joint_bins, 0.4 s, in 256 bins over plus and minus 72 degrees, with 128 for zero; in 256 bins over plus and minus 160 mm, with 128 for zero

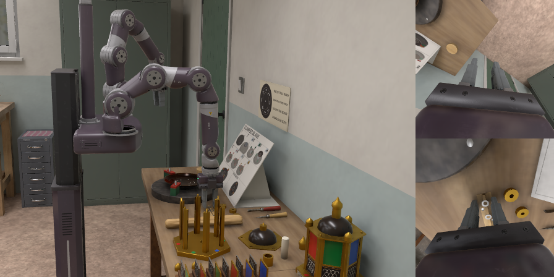R joints 6 52 28 96 -1 4 86, 402 -224 842, 0 0 -100, 100 -1 0, 30. L joints 41 -7 14 128 1 39 -12, 269 364 1158, 8 5 -100, -48 87 1, 34. Torso joints 816. Base. Camera 22 -1819 1470, 22 95 -22, 98 -22 3

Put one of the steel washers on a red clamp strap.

128 128 129 127 136 127 119 0 128 128 128 128 128 128 128 91 128 128 128 128
